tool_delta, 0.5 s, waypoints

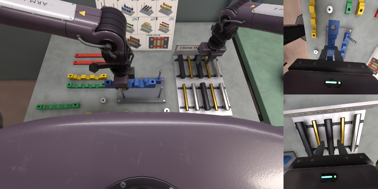R 331 599 433, -1 100 0, 100 1 1, 42. L -71 509 249, 0 100 -1, -1 1 100, 22. Base. Head 0 68. Camera 663, 0 93 37, 100 0 0

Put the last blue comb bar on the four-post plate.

R500499499 L452497504499500501478 B500500500
